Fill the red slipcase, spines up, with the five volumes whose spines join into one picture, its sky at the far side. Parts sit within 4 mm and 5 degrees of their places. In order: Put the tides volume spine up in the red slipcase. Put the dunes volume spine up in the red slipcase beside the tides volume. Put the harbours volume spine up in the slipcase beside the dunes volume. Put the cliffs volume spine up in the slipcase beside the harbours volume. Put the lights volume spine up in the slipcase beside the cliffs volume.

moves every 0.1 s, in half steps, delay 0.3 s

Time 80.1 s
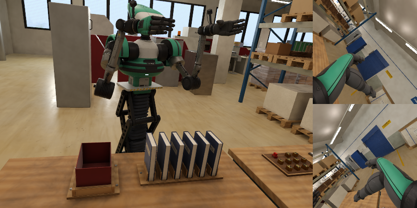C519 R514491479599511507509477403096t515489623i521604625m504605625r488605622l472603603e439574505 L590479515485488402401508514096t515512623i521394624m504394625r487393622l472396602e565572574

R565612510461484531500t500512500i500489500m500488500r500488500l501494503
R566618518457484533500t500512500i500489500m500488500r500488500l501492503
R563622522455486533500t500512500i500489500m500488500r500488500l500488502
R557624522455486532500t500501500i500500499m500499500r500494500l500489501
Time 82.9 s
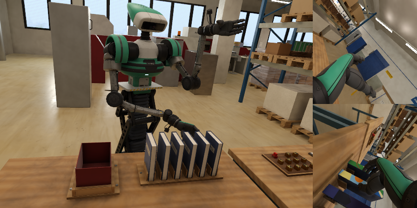C519 R563638493522534408596509526040t515520624i521575626m504575625r488575622l473577609e448599538 L589479514485489402401508514096t515512623i521394624m504394625r487393622l472396602e565572574

R501500487
R501500471
R502498458
R505498455
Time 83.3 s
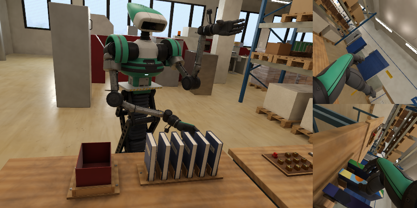C519 R563638491522534408596509526040t515520624i521575626m504575625r488575622l473577609e448599537 L589479514485489402401508514096t515512623i521394624m504394625r487393622l472396602e565572574

R507500458
R508498471t500502500i500496500m500498500r500497500l500498500
R505498485t500508500i500491500m500492500r500491500l500492500
Rt500511500i500487500m500489500r500488500l500489500
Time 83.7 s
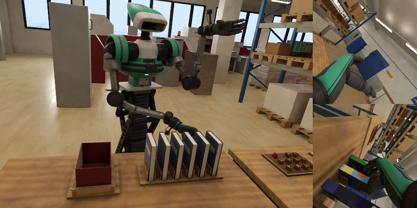C519 R564638483521534408596509526040t515520624i521575626m504575625r488575622l473577609e450597534 L589479514485489402401508514096t515512623i521394624m504394625r487393622l472396602e565572574

R499500498t500511500i500487500m500488500r500487500l500489500
Ri500498499m500490500r500494500l500490500
R499500498501500502500t501513496i500492497m500500499l500496500
Rt503529489i499485494m500498497r500497499
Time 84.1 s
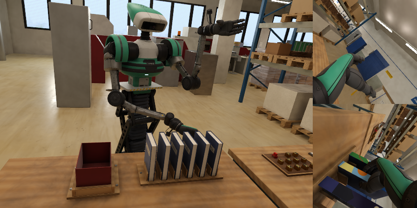C519 R564638481522534408596509526022t515526625i521564627m504563626r487562622l472565609e451596533 L589479514485489402401508514096t515512623i521394624m504394625r487393622l472396602e565572574

R500500500t505539481i499479491m500493495r500495498
Rt504537482r501494498
Rt504538482i499475490m501489496r501493497l500497500
R499496503503500501500t504537483
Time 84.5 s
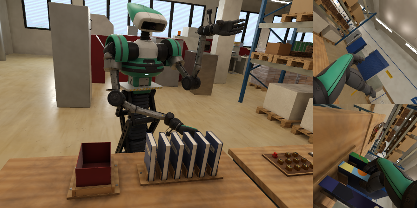C519 R564638481521534409596509526020t516530624i521565625m504564625r487562622l472562609e451596532 L589479514485489402401508514096t515512623i521394624m504394625r487393622l472396602e565572574

R499492503507500501500
R499484503513500501500t503538482i498475491l501498499
R500474504520500502500
R498466512528500506500
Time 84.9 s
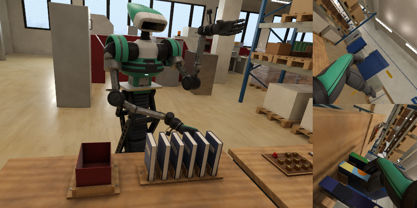C519 R564638481521538410596509526020t517529624i522565626m504563625r488561621l472560610e450596531 L589479514485489402401508514096t515512623i521394624m504394625r487393622l472396602e565572574

R498460516536500509500
R497458519543500510500
R496458517548500511500r501496499l499500500
R496462512550500512500
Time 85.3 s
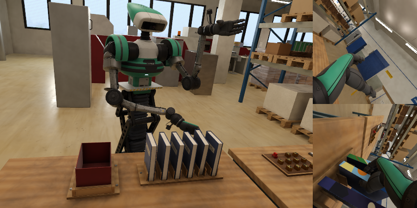C519 R563633483519554418596508528020t517529624i518564626m504563625r487560621l473559609e449592524 L589479514485489402401508514096t515512623i521394624m504394625r487393622l472396602e565572574

R500466504552500511500t501538482i502475490m500491497l500499500
R501474493557500511500
R502478484560500514500
R503462481563500515500
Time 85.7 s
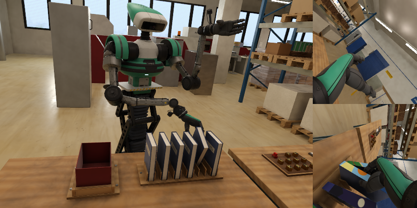C519 R563626487514580441595506531020t517529624i520565626m504563625r488561622l472559609e451585515 L589479514485489402401508514096t515512623i521394624m504394625r487393622l472396602e565572574

R506438482564502515500
R505400485552502511500
R503370490535500507500i495477491r500494498l502497499
R502356495521500504500
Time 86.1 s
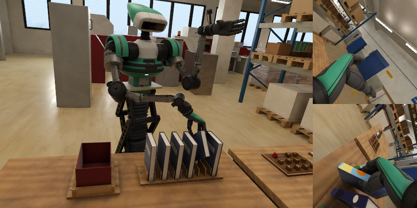C519 R563619484505598481595501532020t517528624i525563626m504563625r488562622l472560609e460576510 L589479514485489402401508514096t515512623i521394624m504394625r487393622l472396602e565572574

R498356494511502500500
R479368487501510487500
R459384474493522473500e428502473
R435416462486534460500
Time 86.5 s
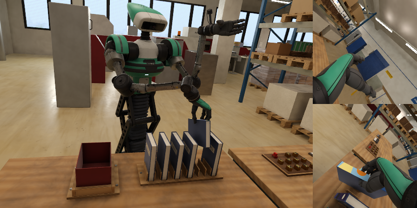C519 R563589483503600500595497531020t517528624i525563626m504563625r488562622l473560609e466565504 L589479514485489402401508514096t515512623i521394624m504394625r487393622l472396602e565572574

R419444455482542456500
R409466453478548457500
R406476454477550460500i495476490l502498499
R403484453479554463500
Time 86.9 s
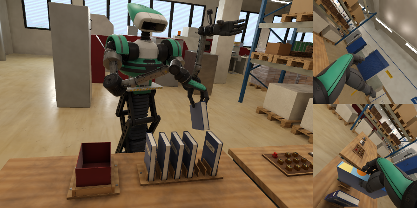C519 R550573474529595485596472508020t517528624i525563626m504563625r488561622l473560609e446569501 L589479514485489402401508514096t515512623i521394624m504394625r487393622l472396602e565572574

R399490453480558467500e398546563
R395496450482562473500e423550575
R393504449487564479500i493476490l501499500e450554583
R391508450491566484500e476556583
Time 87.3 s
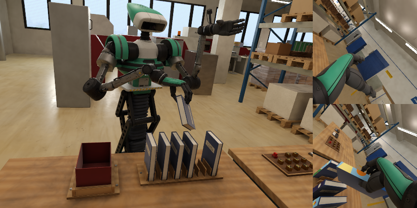C519 R530570463540581458583448478020t517528624i527563626m504562625r488561622l474561609e421579510 L589479514485489402401508514096t515512623i521394624m504394625r487393622l472396602e565572574

R392510453496570484500e501558582
R396512456501570487500e521554573
R400514461506570489500e538546562
R406516465511570489500e549536547
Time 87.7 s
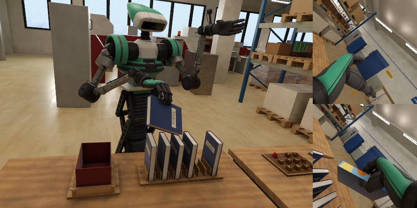C519 R507572452525575439557437447020t516528624i522564626m504562625r488561622l474561609e414590527 L589479514485489402401508514096t515512623i521394624m504394625r487393622l472396602e565572574

R409518468515570489500r501494498l499499500
R412518471517570489500
R417520476519568488500
R423522482520566485500l500498499
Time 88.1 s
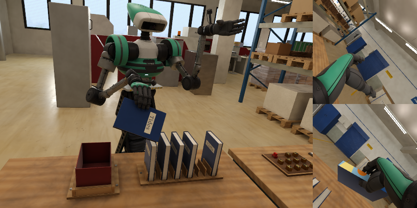C519 R489575446505578438525439425020t516528624i522564626m504562625r488561622l474560609e422598537 L589479514485489402401508514096t515512623i521394624m504394625r487393622l472396602e565572574

R429524484521564483500e556500490
R435526488521564478500e536490472
R439526493520564475500e531488470
R443528497519562473500e527490470
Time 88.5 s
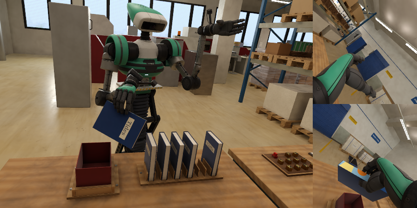C519 R469580441487587453474451416020t516528624i522564626m504562625r488560622l473559608e434599538 L589479514485489402401508514096t515512623i521394624m504394625r487393622l472396602e565572574

R449530502516560470500e524490473
R455530506511560468500e528492484
R460530508508560467500e539496495
R467528509504554468500t501539481m501492496l499500500e539496499
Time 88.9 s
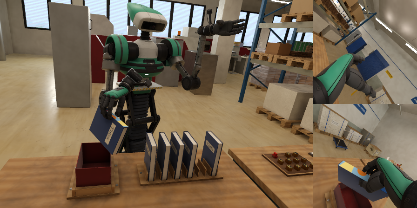C519 R459586441489594468437468430020t516528624i522564626m504562625r488560622l473559608e439597532 L589479514485489402401508514096t515512623i521394624m504394625r487393622l472396602e565572574

R476524510501546471500
R486516508501532480500
R493510505502520488500
R497502503500510496500
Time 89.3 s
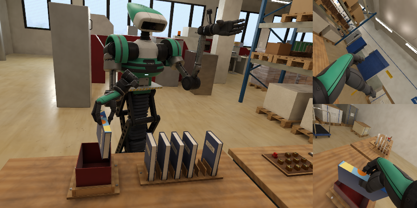C519 R452593443500596473409489459020t516528624i522564626m504562625r488560622l472560609e446597532 L589479514485489402401508514096t515512623i521394624m504394625r487393622l472396602e565572574

hold
R501496502500500500500
R501496502
hold
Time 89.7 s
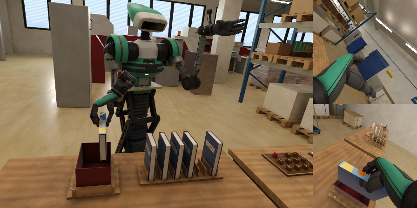C519 R451594443503596473405494468020t516528624i522564626m504562625r488560622l472560609e448596532 L589479514485489402401508514096t515512623i521394624m504394625r487393622l472396602e565572574

hold
hold
R501496502
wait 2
R502496504493500499500
R502496506484500498500
R503496507480500499500
R503496507480502499500t500539481l501499500
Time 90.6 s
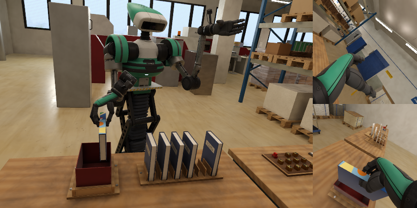C519 R451594443503596471405494468020t516528624i522564626m504562625r488560622l472560609e448597533 L589479514485489402401508514096t515512623i521394624m504394625r487393622l472396602e565572574

R502504506
R501514502
R500522500
R503526501
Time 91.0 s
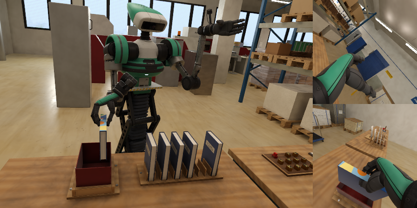C519 R452594444504592460405490470020t516528624i522564626m504563625r488561622l473560609e447599539 L589479514485489402401508514096t515512623i521394624m504394625r487393622l472396602e565572574

R504522509
R506518515
R509510516
R512508513
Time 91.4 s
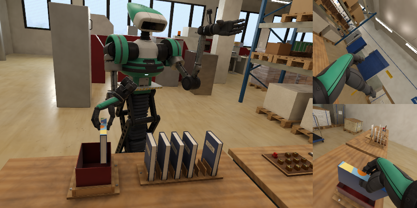C519 R452600444503592460405490470020t515528624i522564626m504563625r488561622l473560609e446600541 L589479514485489402401508514096t515512623i521394624m504394625r487393622l472396602e565572574

R509516507503500501500
R509532501506500500500
R507548495509500496500e490502497
R505560491510500494500e471500488
